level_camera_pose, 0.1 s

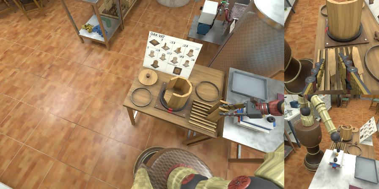R 505 780 268, -67 72 19, 36 10 93, 31. Base. Camera 1756, 0 90 44, 100 0 0
R626695317433572519536510593031 B500500500

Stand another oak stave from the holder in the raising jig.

R626695317433572519536510593000
